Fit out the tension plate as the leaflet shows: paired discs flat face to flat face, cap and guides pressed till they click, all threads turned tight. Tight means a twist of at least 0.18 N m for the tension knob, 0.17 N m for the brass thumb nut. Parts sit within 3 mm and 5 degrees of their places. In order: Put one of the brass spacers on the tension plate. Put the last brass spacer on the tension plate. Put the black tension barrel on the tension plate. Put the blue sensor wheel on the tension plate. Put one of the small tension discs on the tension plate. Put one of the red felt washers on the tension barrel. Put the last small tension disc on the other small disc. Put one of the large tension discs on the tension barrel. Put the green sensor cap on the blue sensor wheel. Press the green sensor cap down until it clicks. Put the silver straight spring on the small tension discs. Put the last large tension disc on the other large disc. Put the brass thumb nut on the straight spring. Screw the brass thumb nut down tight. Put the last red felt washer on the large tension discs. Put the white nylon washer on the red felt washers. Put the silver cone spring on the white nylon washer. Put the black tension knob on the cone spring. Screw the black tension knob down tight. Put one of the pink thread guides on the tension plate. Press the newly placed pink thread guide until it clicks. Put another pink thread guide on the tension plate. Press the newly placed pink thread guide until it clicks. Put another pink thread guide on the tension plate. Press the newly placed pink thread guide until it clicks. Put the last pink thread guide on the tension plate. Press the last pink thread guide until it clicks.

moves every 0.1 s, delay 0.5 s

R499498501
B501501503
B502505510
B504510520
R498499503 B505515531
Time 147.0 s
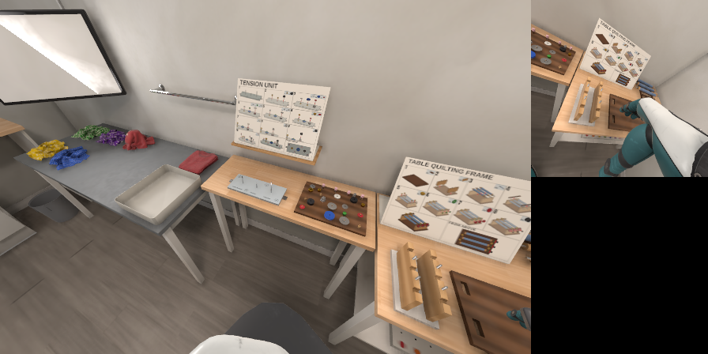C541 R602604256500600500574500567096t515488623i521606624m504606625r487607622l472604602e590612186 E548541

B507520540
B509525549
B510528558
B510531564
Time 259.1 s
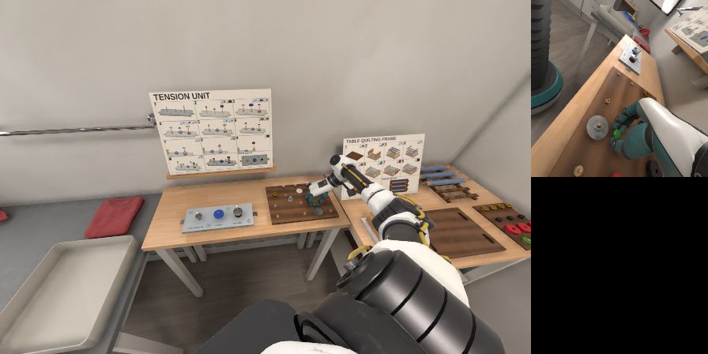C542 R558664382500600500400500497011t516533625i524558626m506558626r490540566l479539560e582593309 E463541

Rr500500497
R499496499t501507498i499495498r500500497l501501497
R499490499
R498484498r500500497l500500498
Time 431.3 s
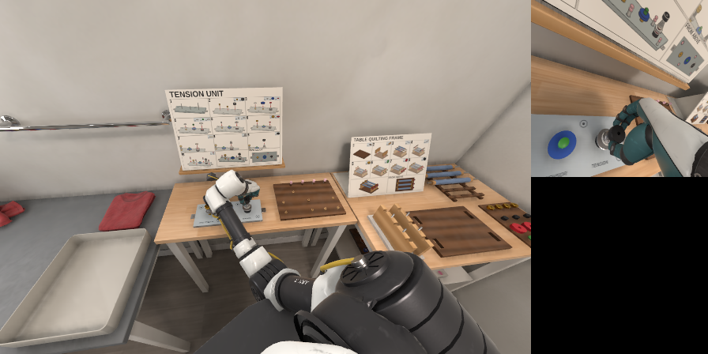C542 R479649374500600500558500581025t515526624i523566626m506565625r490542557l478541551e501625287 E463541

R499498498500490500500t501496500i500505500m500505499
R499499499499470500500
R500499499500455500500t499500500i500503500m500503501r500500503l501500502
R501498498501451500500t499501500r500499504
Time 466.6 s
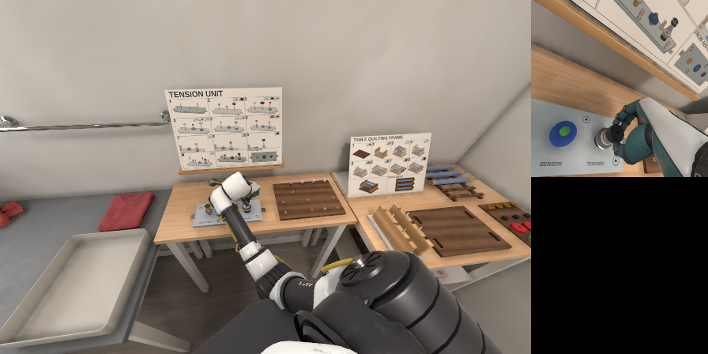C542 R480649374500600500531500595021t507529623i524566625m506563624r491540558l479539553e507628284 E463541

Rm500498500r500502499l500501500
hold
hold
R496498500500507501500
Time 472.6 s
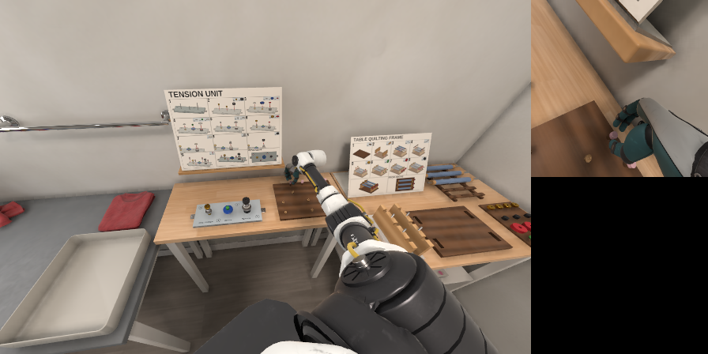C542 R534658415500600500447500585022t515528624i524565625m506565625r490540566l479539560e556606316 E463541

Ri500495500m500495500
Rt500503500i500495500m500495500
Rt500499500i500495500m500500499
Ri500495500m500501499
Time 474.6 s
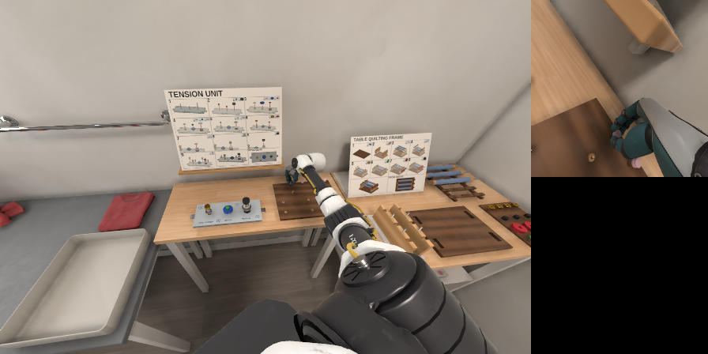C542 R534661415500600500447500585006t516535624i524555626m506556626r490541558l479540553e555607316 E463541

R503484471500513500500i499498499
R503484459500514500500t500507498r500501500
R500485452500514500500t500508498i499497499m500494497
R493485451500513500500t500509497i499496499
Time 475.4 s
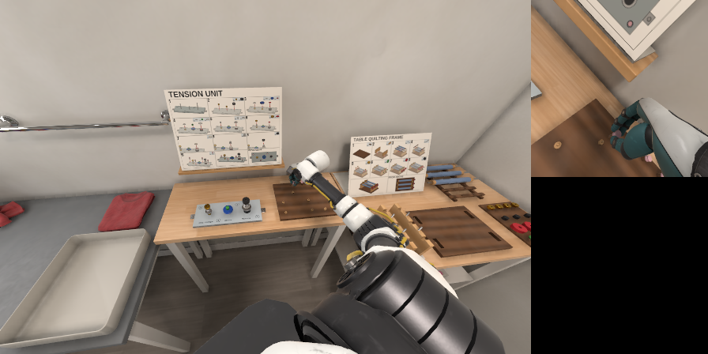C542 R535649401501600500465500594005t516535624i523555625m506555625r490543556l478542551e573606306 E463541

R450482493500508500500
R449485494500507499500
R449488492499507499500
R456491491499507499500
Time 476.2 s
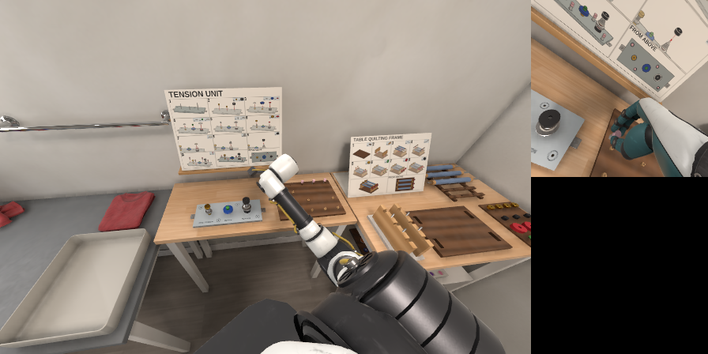C542 R506636381500600500495500600005t516535624i523554625m506555625r490543556l478542551e550624297 E463541

hold
hold
hold
hold
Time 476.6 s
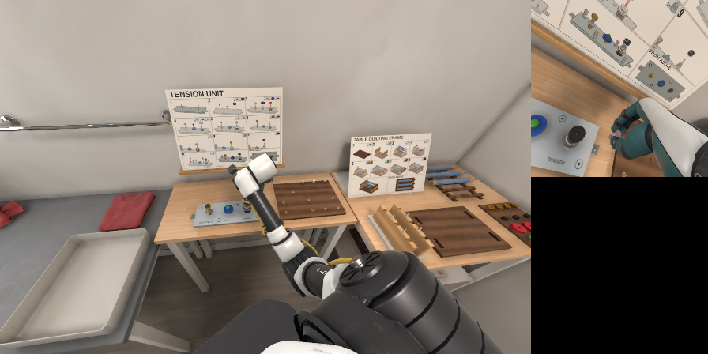C542 R494635379500600500505500600005t515535624i524554625m506555625r490543556l478542551e525628294 E463541

R499498500
hold
hold
R500499499
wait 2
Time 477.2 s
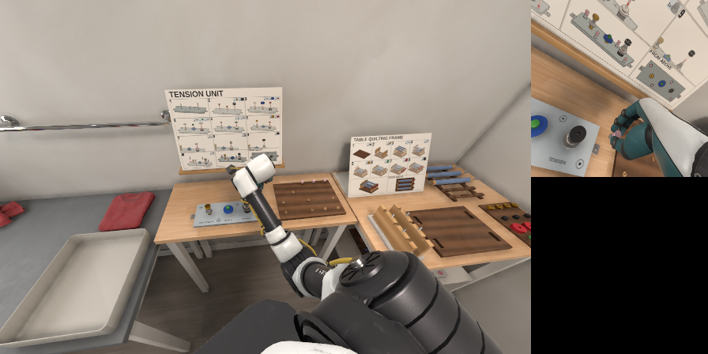C542 R494635379500600500505500600005t515535624i524554625m507555625r490543556l478542551e525628294 E463541

B499501509
B497503526
B494504543
B493505552
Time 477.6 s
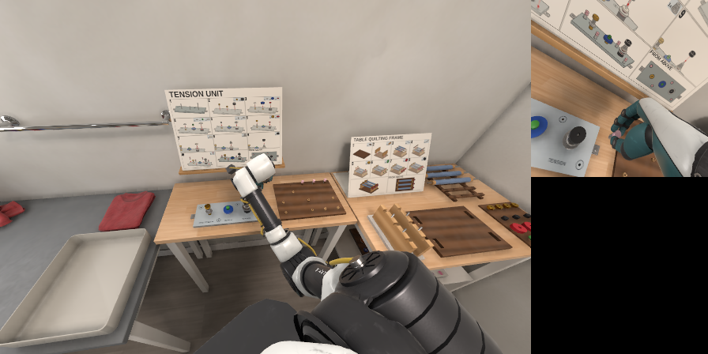C542 R494635379500600500505500600005t515535624i524554625m507555625r490543556l478542551e525628294 E463541

B493506553
B494505547
B495503532
hold
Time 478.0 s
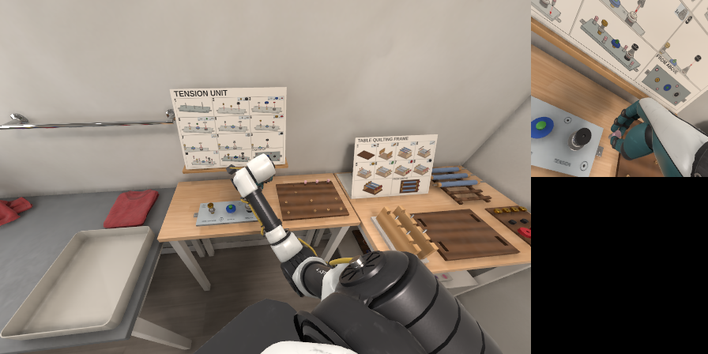C542 R494635379500600500505500600005t515535624i524554625m507555625r490543556l478542551e523628293 E463541

Ri500499500m499494497l500500501
hold
R499498499
hold
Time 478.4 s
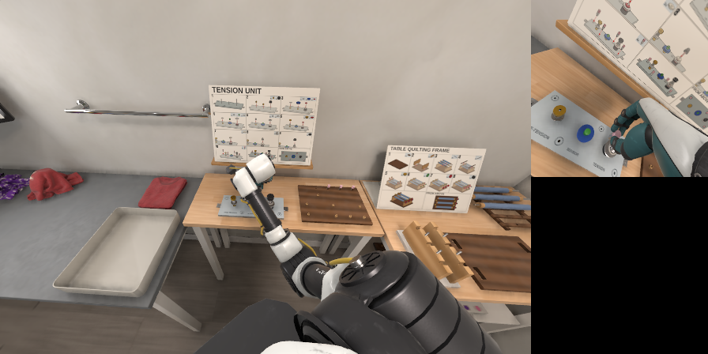C542 R494635379500600500505500600005t515535624i524554625m507555625r490543556l478542551e525628294 E463541

hold
hold
hold
R498498499
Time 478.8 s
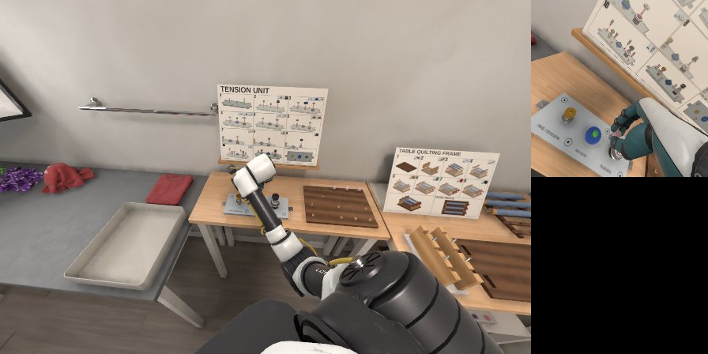C542 R494635379500600500505500600005t515535624i524554625m506555625r490543556l478542551e525628294 E463541

R489497499500502500500
R477496500500504500500
R463498503500504500500t500508498i499498499m500493496l500500499
R453501507500504500500
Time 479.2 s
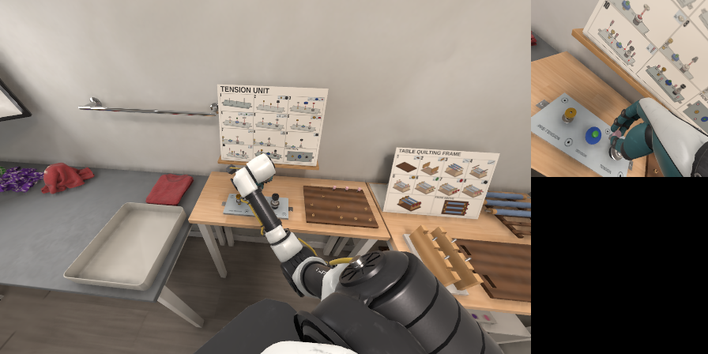C542 R494635379500600500505500600005t515535624i524554625m506555625r490543556l478542551e525628294 E463541

R449507510501505500500
R451513510501506500500t499508498l501500500
R457521506501508500500t499509498i499497499
R465528504501511500500t499510497
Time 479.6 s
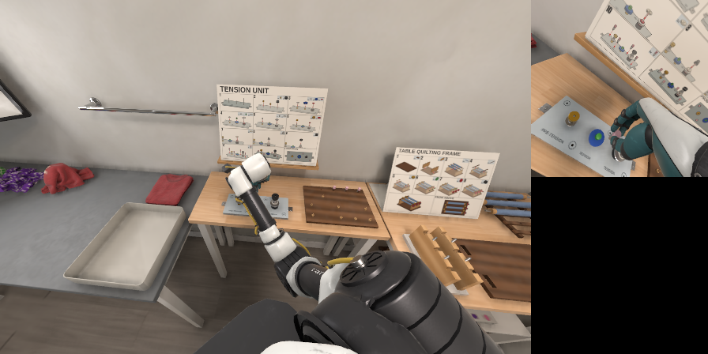C542 R487634379500600499509501600005t515535624i524554625m506555625r490543556l478542551e513626293 E463541

R479530514500513500500
R491529526500513500500
R499524526501511501500
R501519516501508501500
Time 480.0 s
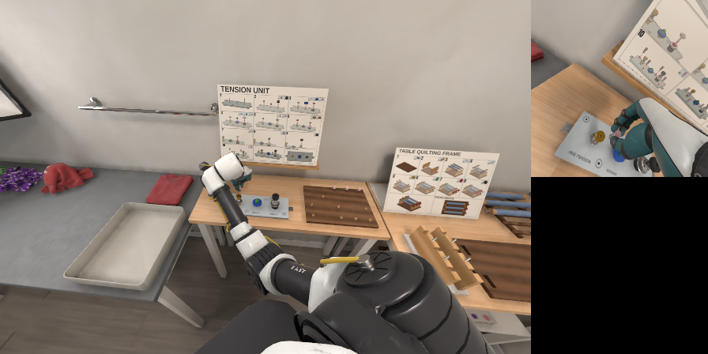C542 R467639384500600500516500599005t516535624i524554625m506555625r490543556l478542551e496619293 E463541

R502510507501505500500
R501502501
Rt498505498i500499499m500494497
hold
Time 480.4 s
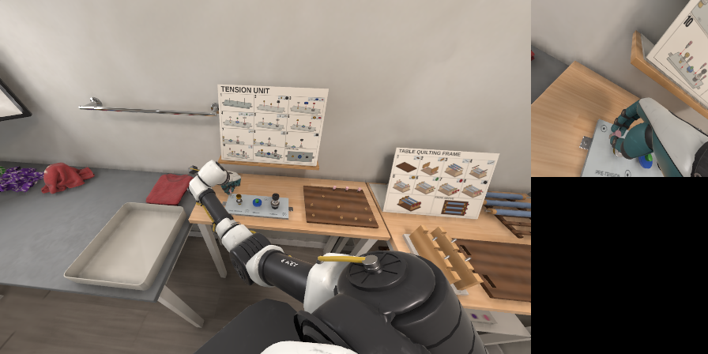C542 R459652392501600499534501594005t516535624i524554625m506555625r490543556l478542551e491611300 E463541

Ri500499500
Rt499507498
hold
R500499499
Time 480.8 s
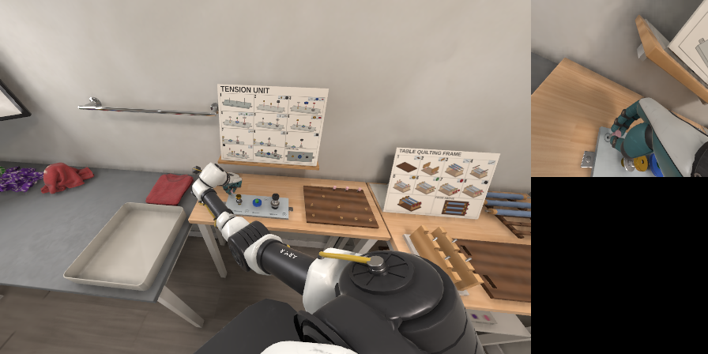C542 R459657395500600500540500592005t516535624i524554625m506555625r490543556l478542551e491609302 E463541

R499501500
R499502500t499508498i499498499
R500502500
R501503499
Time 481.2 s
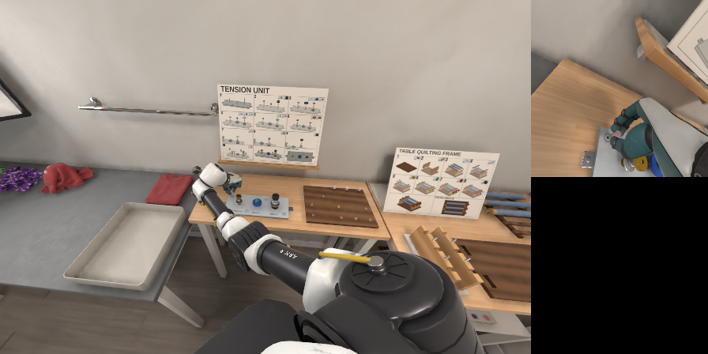C542 R459657395500600500540500592006t515535624i524554625m507555625r490543556l478542551e491609302 E463541

R500503498
R500502498
hold
hold
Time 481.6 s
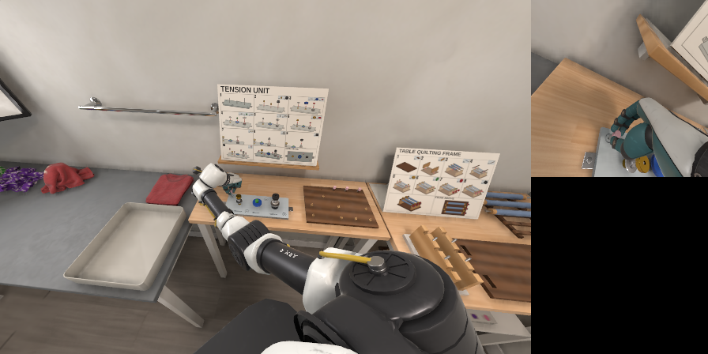C542 R459658395500600500540500592005t515535624i524554625m507555625r490543556l478542551e490608303 E463541

hold
R500499499t500510497m499493497
R500500498t500508498m499495498
Rt500503499i500499500m500498499
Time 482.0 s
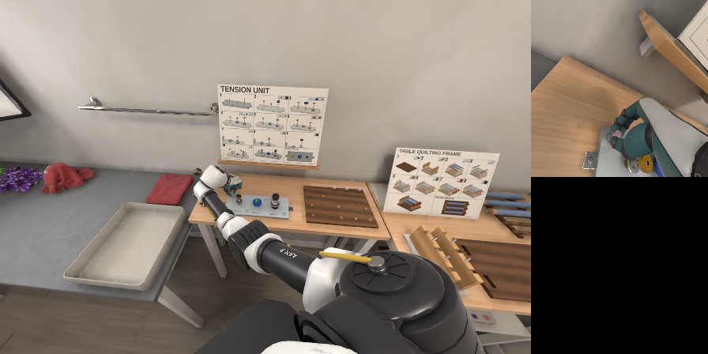C542 R459660395500600500540500592005t515535624i523554625m507555625r490543556l478542551e491609303 E463541

Rt500499500i500501500m501501500
Rt500496500i500503500m501503500
Rt500495500i500505500m500505500
Rt500493500i500511500m500510500r500498503l500499504
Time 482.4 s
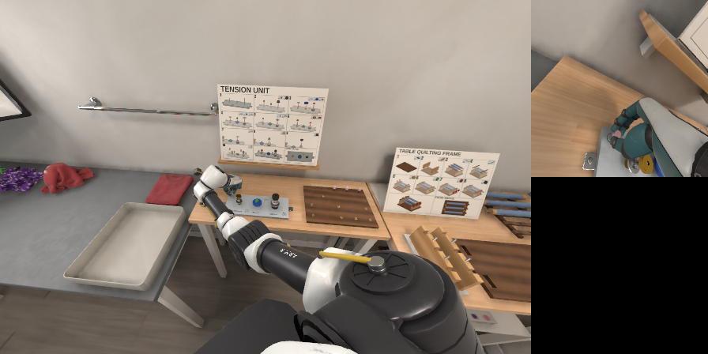C542 R459660395500600500540500592005t515535624i523554625m506555625r490543556l478542551e491609303 E463541

Rt500496500i500508500m500508500r500499503l500499503
Rt500499500m500504500r500498506l501498506
Rr500500504l500499503
R500496499r500500504l500500503
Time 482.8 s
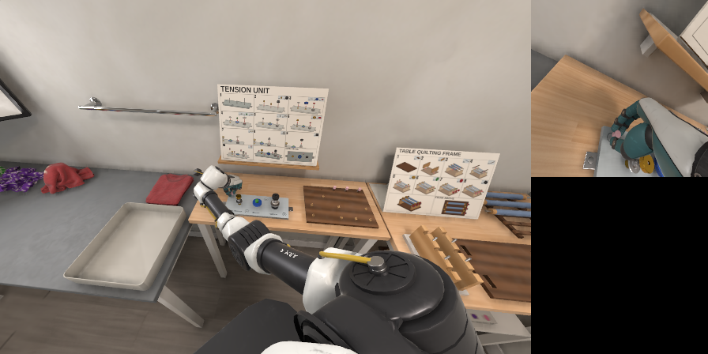C542 R459660395500600500540500592010t515532624i523557625m507557625r490543556l478542551e491609303 E463541

R500492499r500500502l500500502
R500488499r500500502
R500486499
R503489504r500499501l501500501
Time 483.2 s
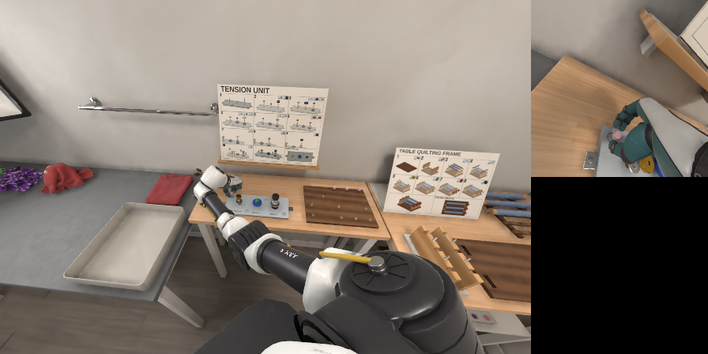C542 R459660395500600500540500592023t515528624i523565625m507566625r490541561l478540556e491609303 E463541

R505495509r500499501
R505500509
R503501505r500500501
R502503501r500500501
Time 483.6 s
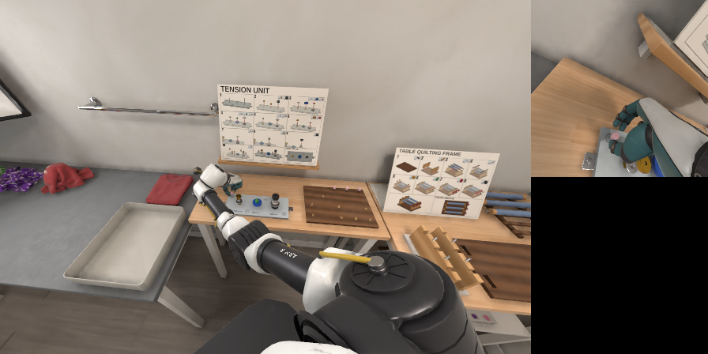C542 R459657395500600500540500592022t515528624i523565625m507565625r490541564l478540558e490609303 E463541

R501505499
R501507498
R501510498t499500500
R501510498
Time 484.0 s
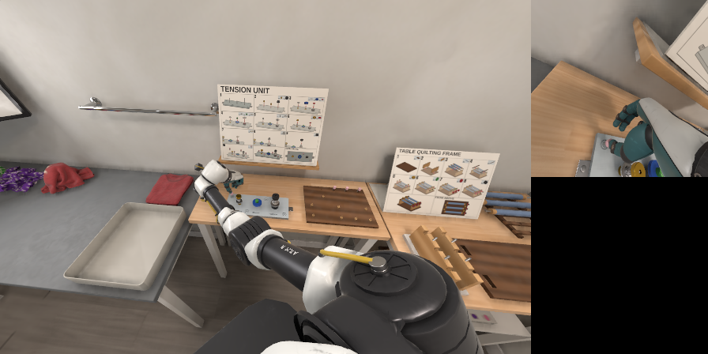C542 R461656399500600500540500592022t515528624i523565625m507565625r490540565l479539559e491606306 E463541

hold
R501505497
R501500497t500500501
R500496496
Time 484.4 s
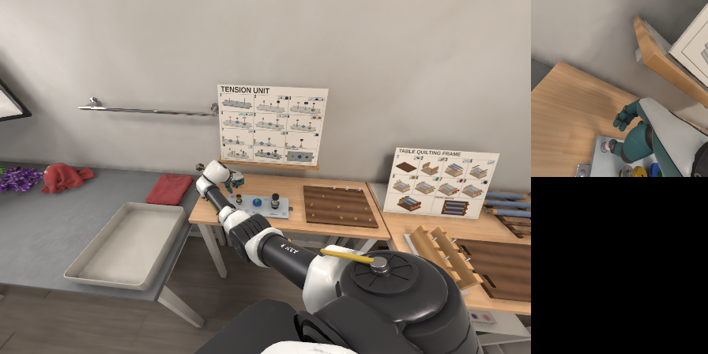C542 R461657400500600501540500592022t516529624i523565625m507565625r490540566l479540559e491606307 E463541

R499494493
R496494487
R494498484
R495505488
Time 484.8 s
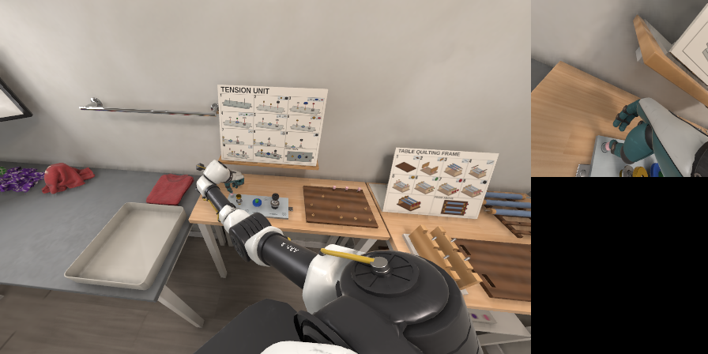C542 R461657400499600500540500592022t515528624i523565625m507565625r490540566l479540559e491606307 E463541

R498511495t500507499i500496500m500496500
R500509499
R500505500i500496500m500495500
R500501499t500504500i500496500m500495500
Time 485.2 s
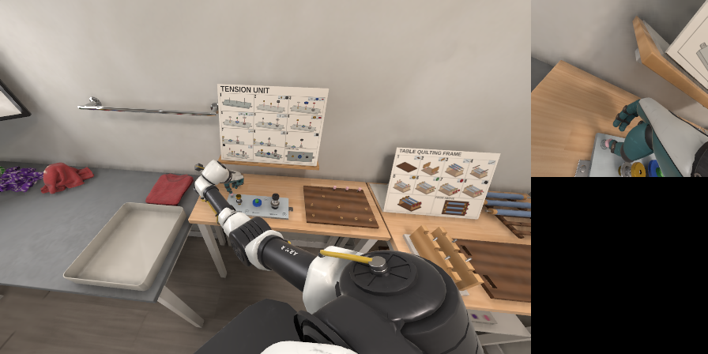C542 R460656397500600500540500592022t515528625i523565625m507565625r490540566l479540559e491608304 E463541

Ri500496500m500495500
Rt500498500i500496500m499495500
Ri500495500m499500500
Rt500501500i500499500m500499500
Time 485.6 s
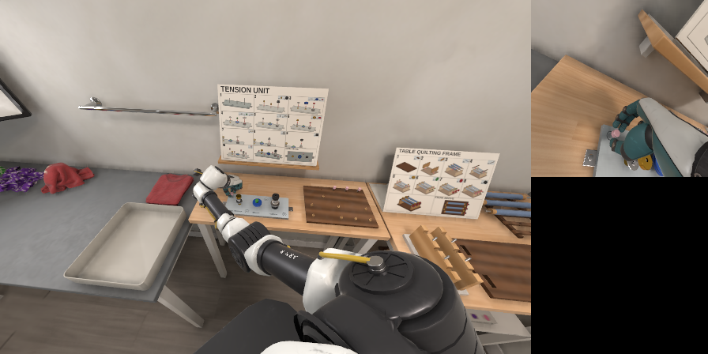C542 R459660394500600500540500592013t515534624i523562625m507562625r490540566l479540559e491609302 E463541

Rt501507499i499498499m500497499r500500499
R499497498t501513497i499496498m500494498r500500497l500500498
R499496498t501511496
R500496499t501510497i499495498m500494497r500500497l501500497
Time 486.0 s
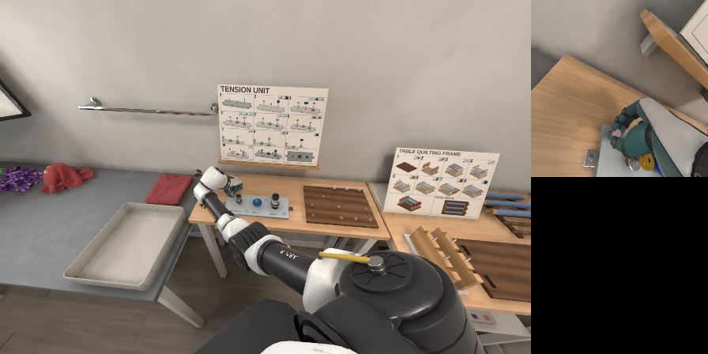C542 R459661394500600500540500592009t515534624i524558625m506558626r490540566l479540559e491609302 E463541

R500495499i499494498r500500497
Rt501511497m499493497r500500497l501501498
Rt501513496i499494498r500500497l500500498
Rt501514495m499492496r500500497l500500498
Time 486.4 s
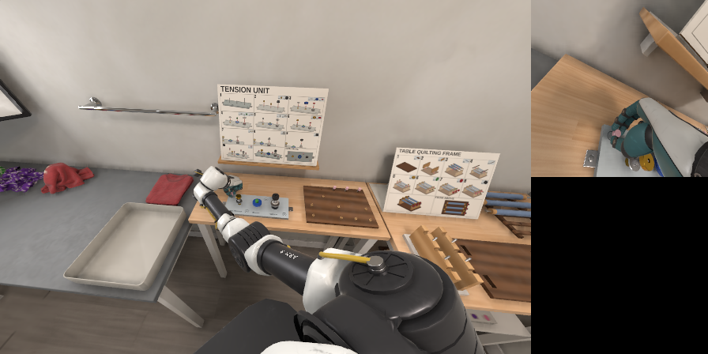C542 R459661394500600500540500592006t515537624i524557625m506557626r490540564l479540558e491609302 E463541

Ri498493497l500500498
Rt501510496i499495498m500495497
R500497499t500503499i500498499m500498499r500500501l500500501
R500498499t500499500i500501500m500501500
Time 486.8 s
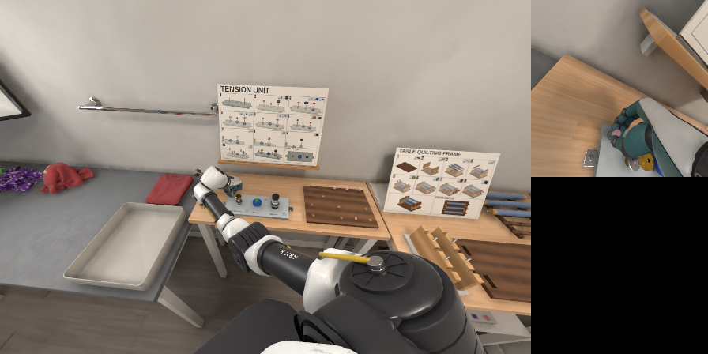C542 R459660394500600500540500592005t515537624i524557625m506556625r490540561l479540555e491609302 E463541

Rt500497500i500504500m500504500
Rt500495500i500505500m500506500
Rt500492500i500509500m500509500r500500502l500500502
Rt500494500i500505500m500506500l501499503
Rt500497500r500500502
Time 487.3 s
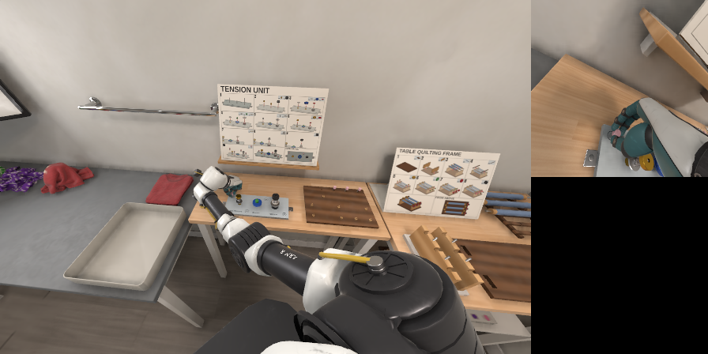C542 R459660394500600500540500592006t515536624i524557625m506556625r490540560l479540554e491609302 E463541

Rr500500502l500499503
Rr500500502
Rr500500502
R500492497r500500502l500500501
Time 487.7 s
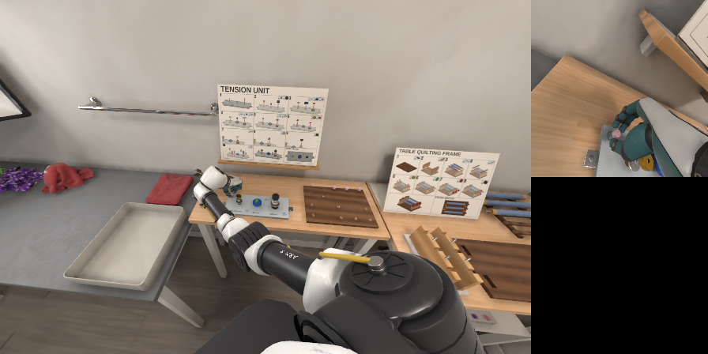C542 R459660394500600500540500592022t515529624i524565625m506565625r490540561l479540556e491609302 E463541

R502481495500499500500
R507471489500498500500r500500501
R515467479500498500500
R523467473500497500500
R533471472500497500500
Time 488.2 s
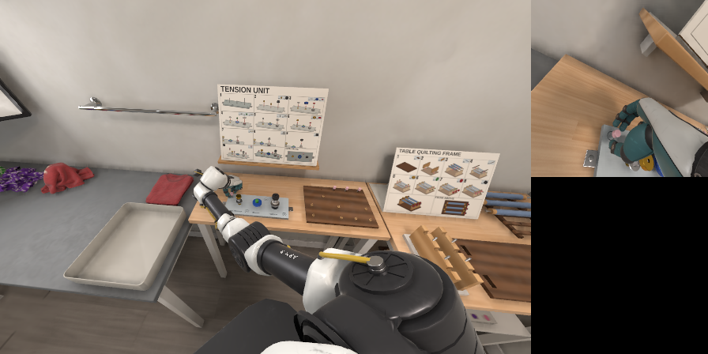C542 R459660394500600500540500592023t515528624i524565625m506566625r491540565l478539559e491610302 E463541

R542478476500497500500
R548489484499497499500
R552496491499497499500
R554499495499497499500
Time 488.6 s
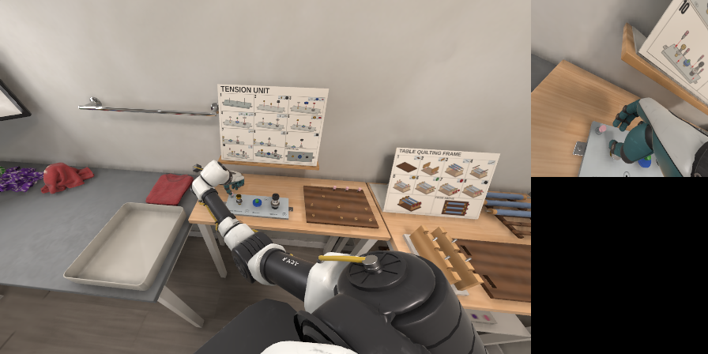C542 R465647387500600501536500593023t515528624i524565625m506566625r491540565l478539559e495617295 E463541

R554497496500497500500
R554494496500498500500
R554494496500498500500
R552499499500497500500
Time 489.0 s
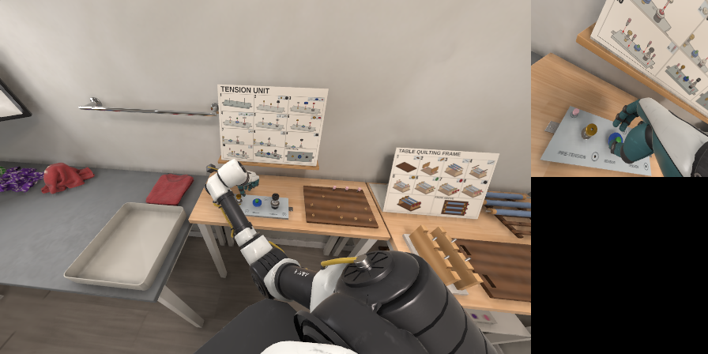C542 R485642380500600500532500595023t515528624i524565625m506566625r491540565l478539559e510626291 E463541

R550507502500497499500
R546517504500498500500
R538523504500498500500
R526524503500498500500
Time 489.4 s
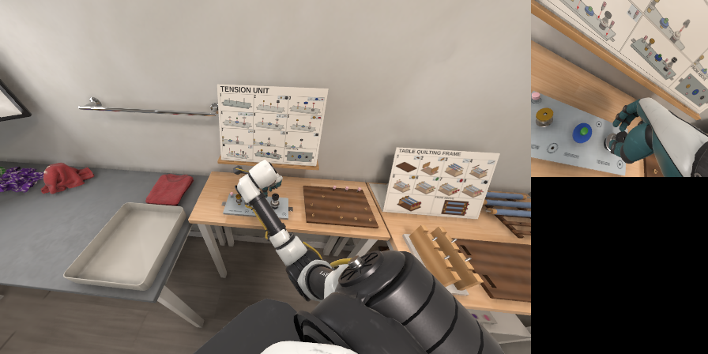C542 R508641379500600500529500596023t515528624i524565625m506566625r491540565l478539559e536629293 E463541

R514519502500498500500
R505510501
hold
hold
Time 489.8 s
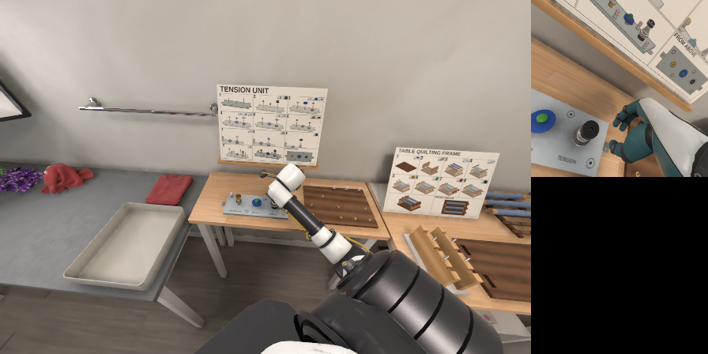C542 R526646381500600500525500597023t515528624i524565625m506566625r491540565l478539559e560623293 E463541

hold
hold
hold
R499499500
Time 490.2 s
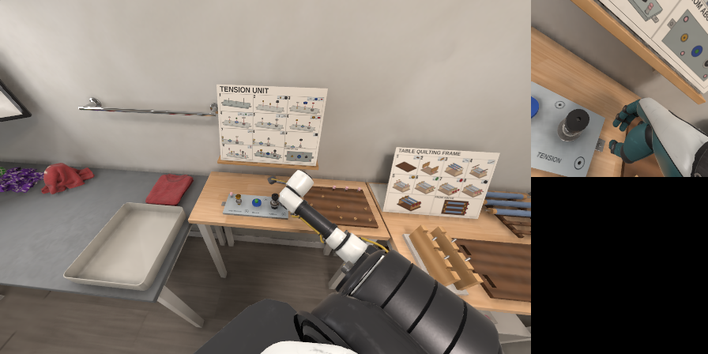C542 R531653382500600500523500597023t515528624i524565625m506566625r491540565l478539559e570619291 E463541

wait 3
B497498501
B492494503
B486489506
B480484508
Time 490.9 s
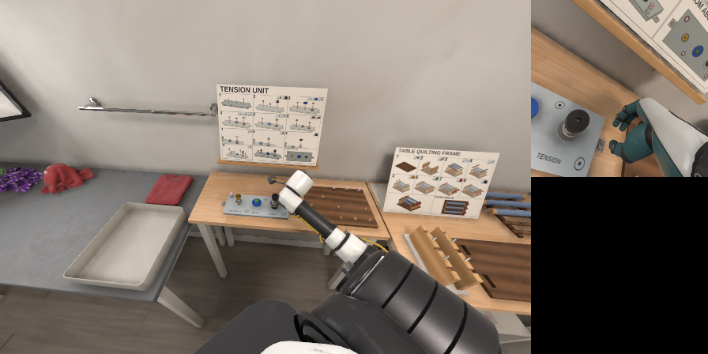C542 R531653382500600500523500597023t515528624i524565625m506566625r491540565l478539559e570619291 E463541

B474480510
B470477512
B468475513
B467473514
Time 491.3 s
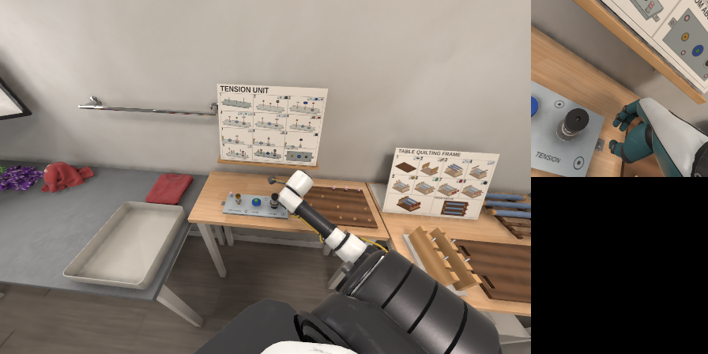C542 R532653382500600500523500597023t515528624i524565625m506566625r491540565l478539559e570619291 E463541

B466473514
B467475513
B470477512
B474480511
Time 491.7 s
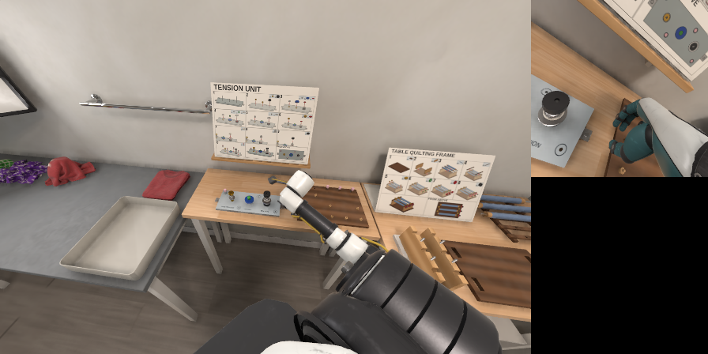C542 R531653382500600500523500597023t515528624i524565625m506566625r491540565l478539559e570619291 E463541

B479483509
B485488506
B491493503
hold
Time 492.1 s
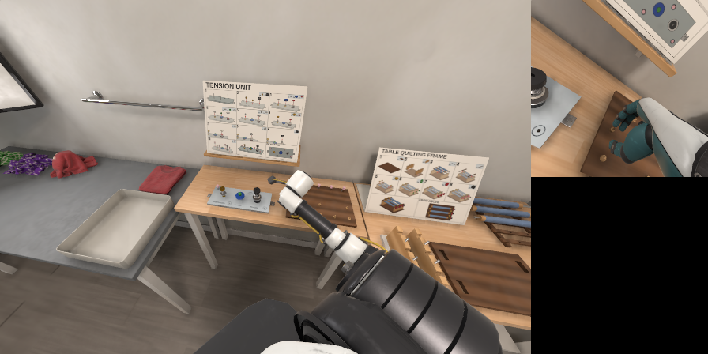C542 R531653382500600500523500597023t515528624i524565625m506566625r491540565l478539559e569619291 E463541

hold
hold
hold
hold
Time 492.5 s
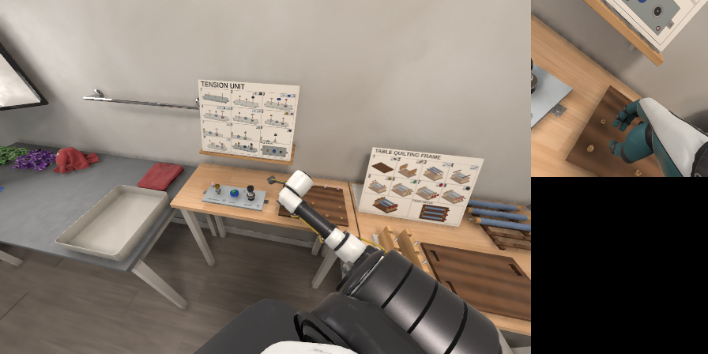C542 R530653382500600500523500597023t515528624i524565625m506566625r491540565l478539559e568619291 E463541

hold
hold
hold
R507498507500498500500
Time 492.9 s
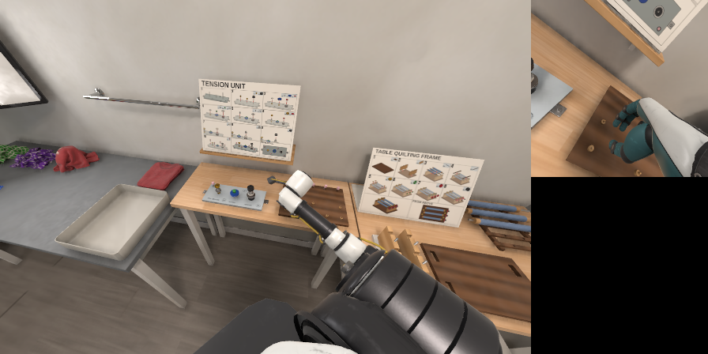C542 R531653382500600500523500597023t515528624i524565625m506566625r491540565l478539559e570619291 E463541

R517497516500496500500
R528496526500495500500
R534497532500495500500
R537496536501495500500
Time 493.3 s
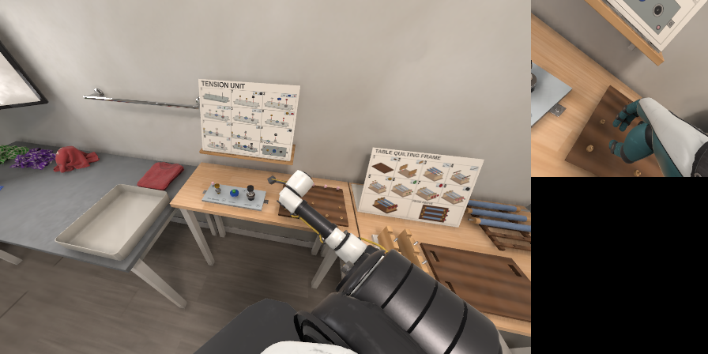C542 R531653382500600500523500597023t515528624i524565625m506566625r491540565l478539559e570619291 E463541

R538496536501495500500
R538496536501494500500
R535496534501495500500
R526501525501496500500
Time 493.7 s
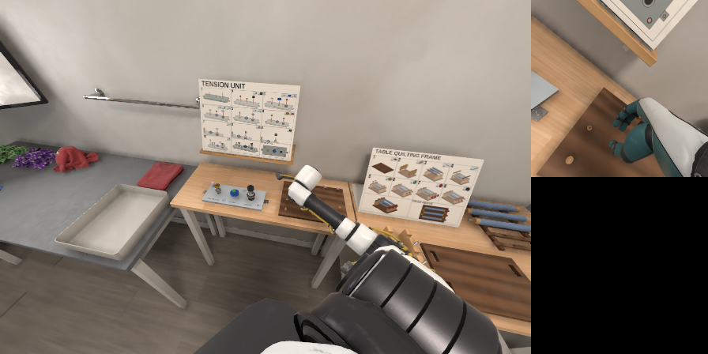C542 R542653392500600499517501599023t515528624i524565625m506566625r491540565l478539559e578609297 E463541

R515507514500497499500
R505506505500498499500
R500501500501499500500
hold
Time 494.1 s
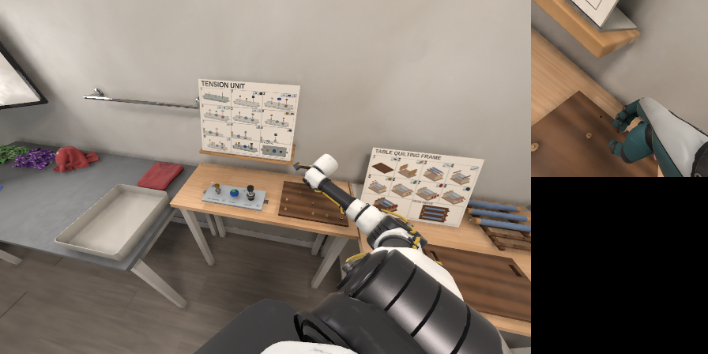C542 R558652408500600500509500600023t515528624i524565625m506566625r491540565l478539559e579602305 E463541

hold
hold
hold
R499502499
